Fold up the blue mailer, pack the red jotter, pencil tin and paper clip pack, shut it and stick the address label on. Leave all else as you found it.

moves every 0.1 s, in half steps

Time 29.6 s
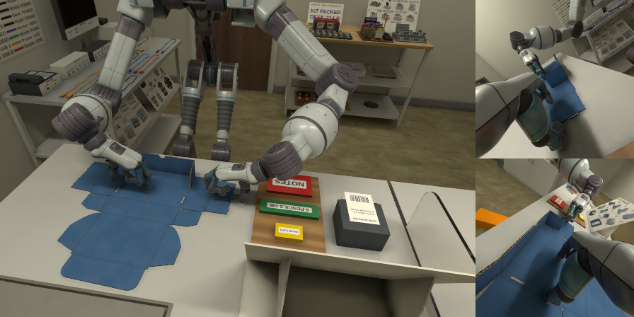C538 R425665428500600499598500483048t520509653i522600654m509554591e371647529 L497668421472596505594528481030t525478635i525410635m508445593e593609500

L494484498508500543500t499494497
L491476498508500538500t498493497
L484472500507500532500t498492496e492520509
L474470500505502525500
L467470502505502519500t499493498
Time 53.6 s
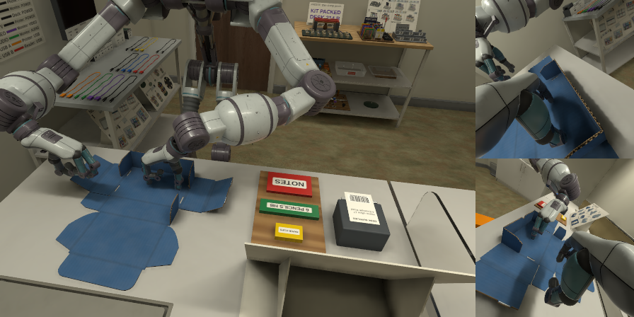C538 R393645415510599497597490479025t524526633i525590635m509554593e335616523 L449665431500600499598500479052t522492653i521395654m508446591e568608479

R470444561
R460474583
R455498592
R457530587
R465556574
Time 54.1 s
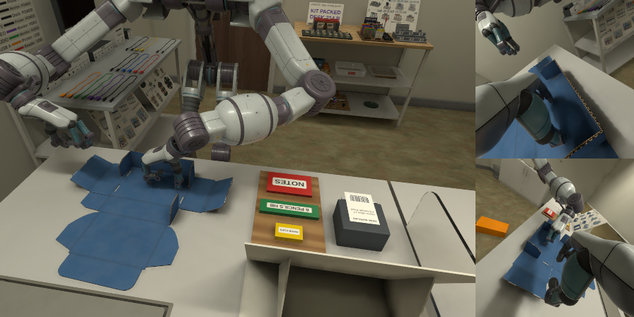C538 R384638437510599496597490479025t524526633i525590635m509554593e320614543 L449665431500600499598500479052t522492653i521395654m508446591e568608479

R479586545
R490600515
R498594499
R499574494
R499542494
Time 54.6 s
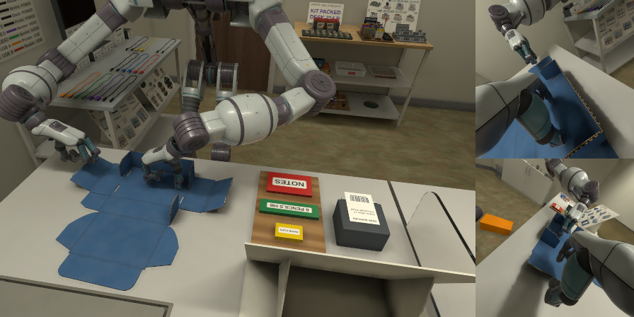C538 R381660443511599498597489479025t524526633i525590635m509554593e321620552 L449665431500600499598500479052t522492653i521395654m508446591e568608479

R500520497
hold
hold
R499504494
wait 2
R504524495
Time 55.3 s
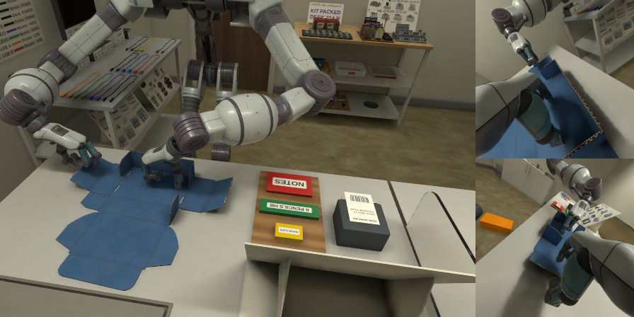C538 R381662444510599497597489479025t524526633i525590635m509554593e321621553 L449665431500600499598500479052t522492653i521395654m508446591e568608479

R507544495e507508501
R507548495
R505536494
R509522495
R516512493
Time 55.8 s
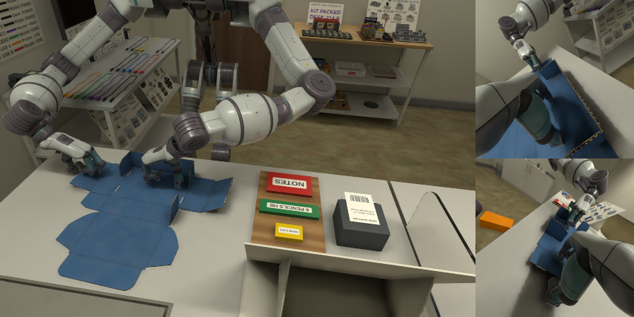C538 R383670443511599498597489479025t524526633i525590635m509554593e323623553 L449665431500600499598500479052t522492653i521395654m508446591e568608479

R520506491
R520506491
R511502493499500494500
R502498494497500487500
R495496496496500476500
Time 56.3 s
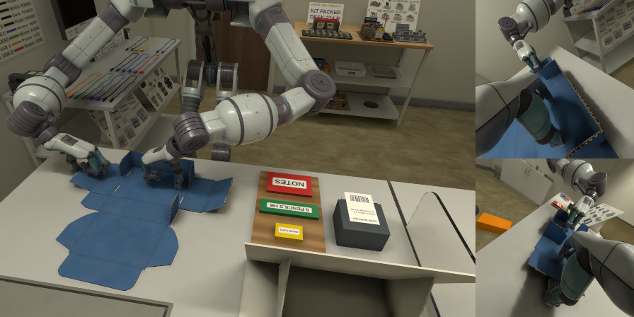C538 R387669442515599496597485479026t524526633i525590635m509554593e325625552 L449665431500600499598500479051t522492653i521395654m508446591e568608479

R494494498494500466500
R493488496492500462500
R493484496493500461500
R497478495494500464500
R502474494494500469500
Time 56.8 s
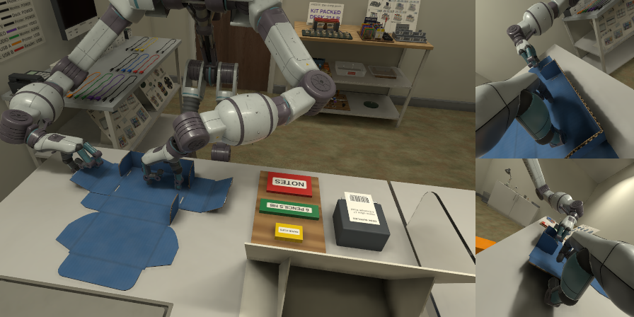C538 R387664442546588490587453482026t524526633i525590635m509554593e328631558 L449665431500600499598500479052t522492653i521395654m508446591e568608479

R508470494495500478500
R515468491497500485500
R532462490e499498492
R545456486
R559454481503500505500
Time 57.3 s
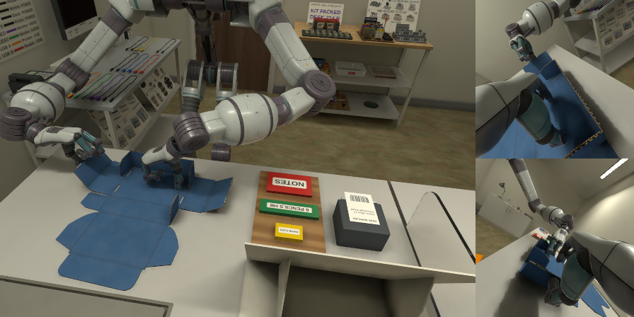C538 R394653441556582488581443483026t524526633i525590635m509554593e330632557 L449665431500600499598500479052t522492653i521395654m508446591e568608479

R571458480504500508500
R577464478502500510500
R580472478501500508500
R575484479502500504500
R561498483502500501500
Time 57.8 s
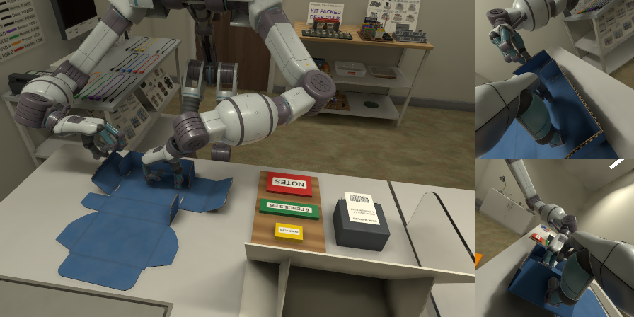C538 R414643437549587490585450482026t524526633i525590635m509554593e334632547 L449665431500600499598500479052t522492653i521395654m508446591e568608479

R505504494
R448504506e475488524
R408506515e461480538
R396510516e460478539
R396506507502500504500
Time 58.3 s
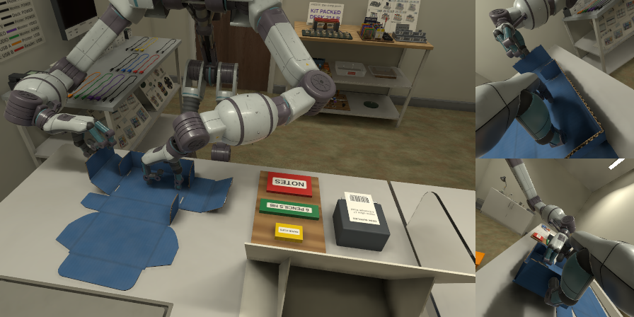C538 R401643440549587489585450482025t524526633i525590635m509554593e328629552 L449665431500600499598500479052t522493653i521395654m508446591e568608479

R404496491504500511500
R437488451507500526500e506478445
R474490412510498542500e545490392
R507512394511500543500e556484375
R523542397509500539500
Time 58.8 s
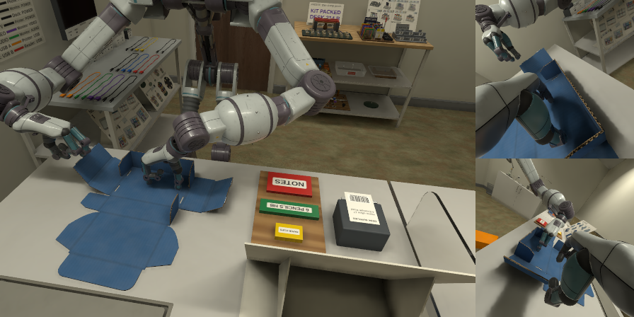C538 R387643426526596495594473480025t524526633i525590635m509554593e332623536 L449665431500600499598500479052t522492653i521395654m508446591e568608479

R529568418506500531500
R530582442503500521500
R528582469501502511500
R524570486
R514544496
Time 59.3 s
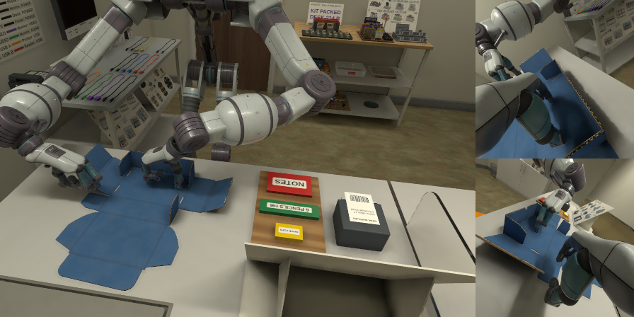C538 R394661414511599498597489479025t524526633i525590635m509554593e342624524 L449665431500600499598500479052t522492653i521395654m508446591e568608479

R505522497499500502500
hold
hold
hold
R501524493
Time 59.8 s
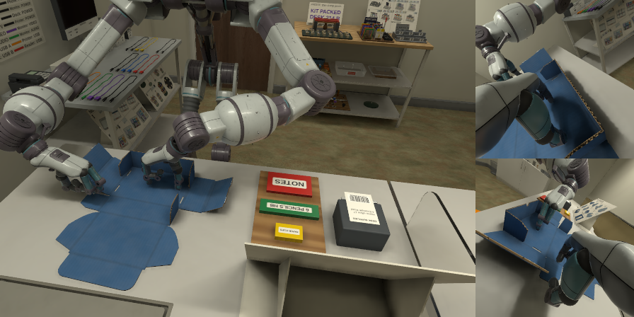C538 R394663414510599497597489479025t524526633i525590635m509554593e342625524 L449665431500600499598500479052t522492653i521395654m508446591e568608479

R504542493
R505546494
R502534494
R509522495
R516510493
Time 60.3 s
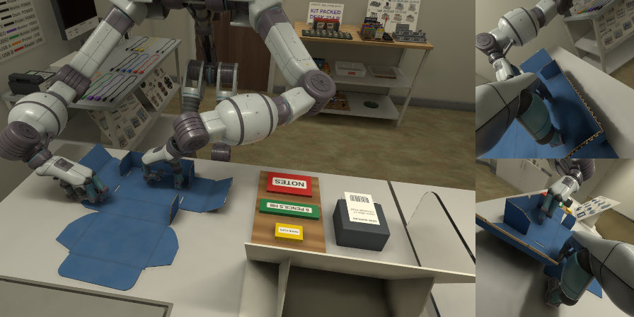C538 R395670414510599497597489479025t524526633i525590635m509554593e345627525 L449665431500600499598500479052t522492653i521395654m508446591e568608479

R519510492
R519510492
R516508493501500493500
R512506495499498486500
R509502495495498475500t499503499
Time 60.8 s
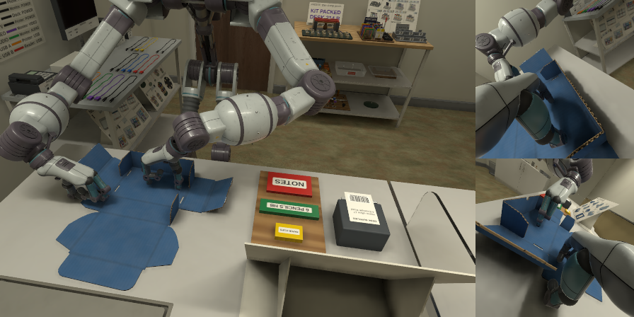C538 R397669413514599497597486479029t525523635i525590635m509554593e346628524 L448665431500600499598500479052t522493653i521396654m508446591e568608479

R508498496494500466500t499504498
R505492497492500460500t499505498
R507486495492500457500t500506497
R512478495493500461500
R518474494495500468500t501507497
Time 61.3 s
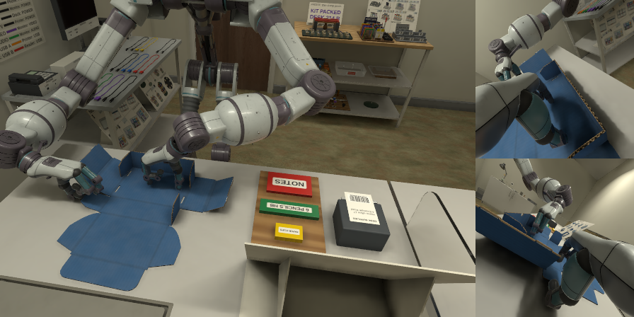C538 R398664413545589490587454481028t522524634i525590635m509554593e349634529 L449665431500600499598500480053t523495653i521397654m508446591e568608480

R524472493496498476500t502506497
R530476491497498482500t503506498
R536482491t503504500
R530488491e503502497
R498498499502500507500t503499503
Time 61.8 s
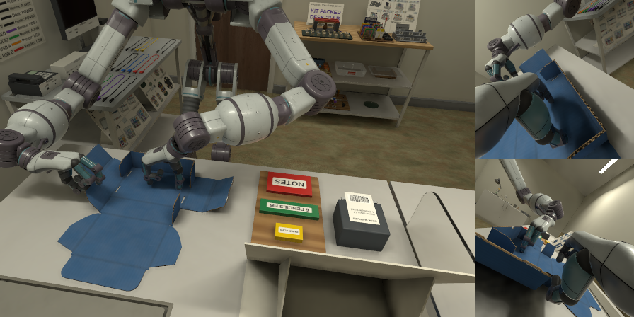C538 R404655411555582488581443484020t523531629i525590635m509554593e351635528 L449665431500600499598500480052t523494653i521397654m508446591e568608480

R462512505506500518500t503497504
R457538506508500528500t502496504
R473560501507500532500t500496502
R515554494504500517500t499497501
R547522484500500497500
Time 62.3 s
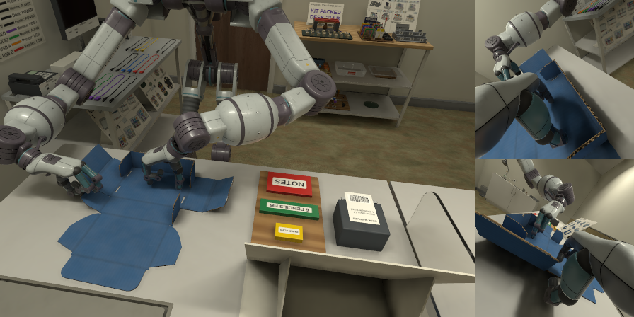C538 R398664413538592492590461481025t525527634i525590635m509554593e347632528 L449665431500600499598500480052t523494653i521397654m508446591e568608480

R562486481497500482500
R564464482495500475500
R572468482499500486500t499500499
R582490479502500507500
R583518478507500529500
